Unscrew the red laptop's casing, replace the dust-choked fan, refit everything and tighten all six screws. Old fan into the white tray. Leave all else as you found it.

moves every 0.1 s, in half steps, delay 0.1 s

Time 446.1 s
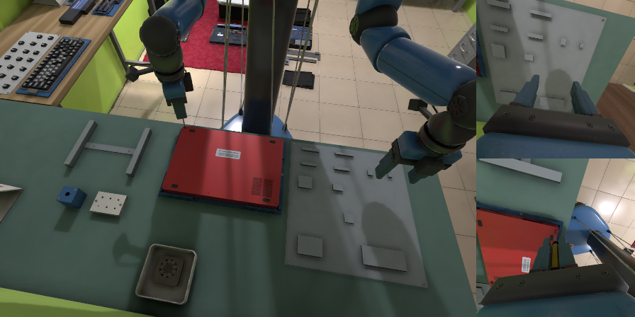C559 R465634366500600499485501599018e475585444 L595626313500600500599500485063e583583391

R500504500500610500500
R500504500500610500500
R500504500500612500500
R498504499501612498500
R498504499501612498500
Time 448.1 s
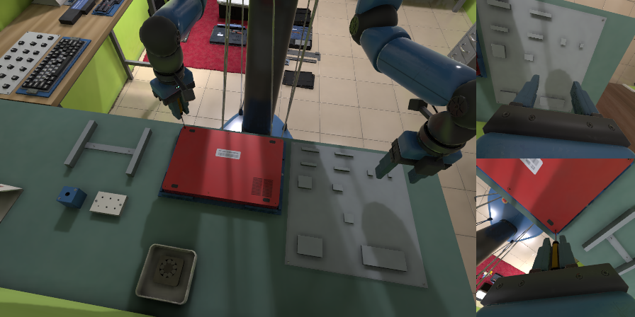C559 R465635366500600500423500436018e475585444 L595626313500600500599500485063e583583391

R500504500500604500500
R500504500500564500500
R500504500500524500500
hold
hold
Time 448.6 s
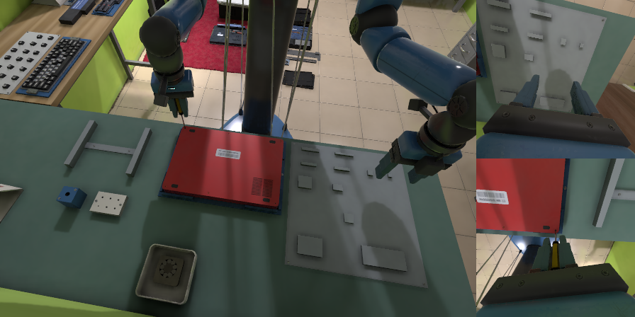C559 R465635366500600500400500491018e475585444 L595626313500600500599500485063e583583391

hold
R500498500
R500494500498494499500
R500496500498454499500
R500498500500412500500
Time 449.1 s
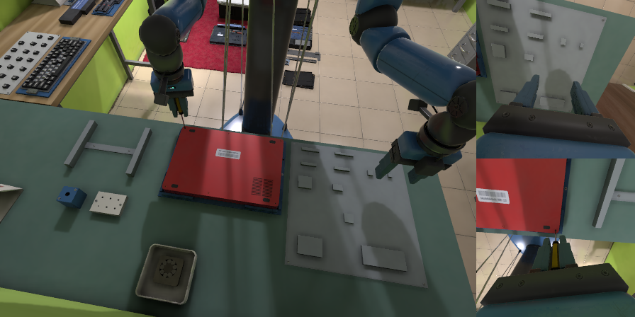C559 R465634365500600499403500476018e475585445 L595626313500600500599499485063e583583391

R500500500500396500500
R500500500500392500500
R500500500500390500500
R500498500500390500500
R500498500500392500500
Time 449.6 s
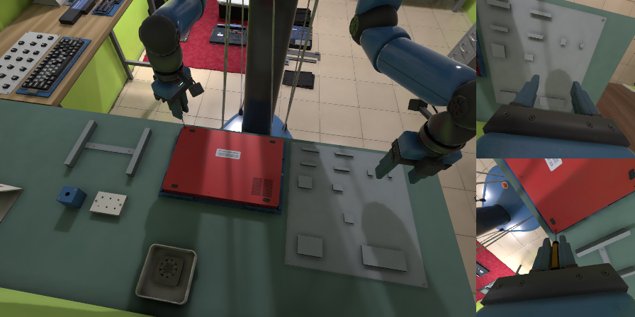C559 R465634365500600500470500404018e475585444 L595626313500600500599499485063e583583391

R500500500500392500500
R500500500500390500500
R500500500500390500500
R500498500500392500500
R500498500500392500500
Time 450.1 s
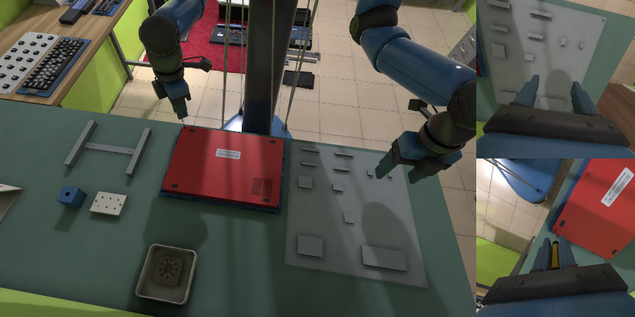C559 R465634365500600500567500426018e475585444 L595626313500600500599499485063e583583391

R500500500500390500500
R500500500500390500500
R500500500500392500500
R500500500500390500500
R500500500500390500500
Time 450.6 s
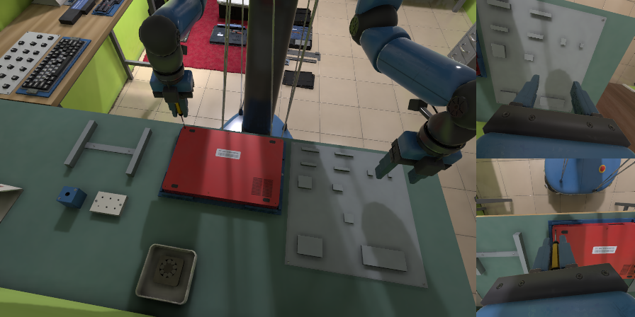C559 R465634365500600500598500521018e475585444 L595626313500600500599499485063e583583391

R500498500498392499500
R500498500498392499500
R501500503500390500500
R501500503500390500500
R500500500500392500500
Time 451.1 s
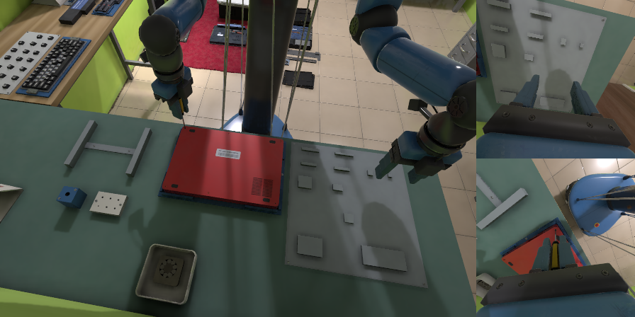C559 R465634365500600500531500595018e475585444 L595626313500600500599499485063e583583391

R500500500499390502500
R500500500499390502500
R500498500500392500500
R500500500500392500500
R499500502500390500500
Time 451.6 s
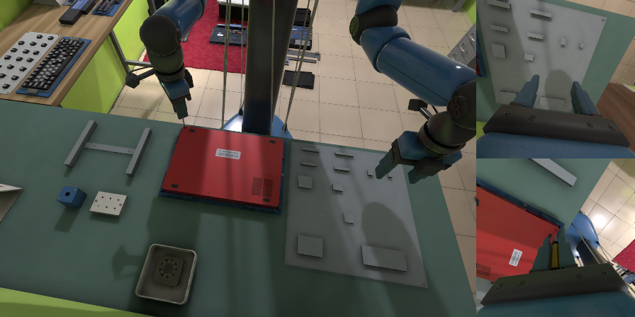C559 R465634365500600500442500581018e475585444 L595626313500600500599499485063e583583391

R499502502500398500500
R500504500500438500500
R500506500500486500500
R500504500500542500500
R500504500498588499500
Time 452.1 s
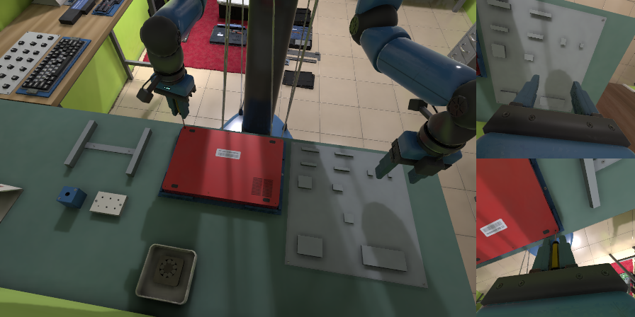C559 R465635366500600500412500547018e475585444 L595626313500600500599500485063e583582391

R500504500500608500500
R500504500501612498500
R500504500501612498500
R500504500500612500500
R500504500500612500500
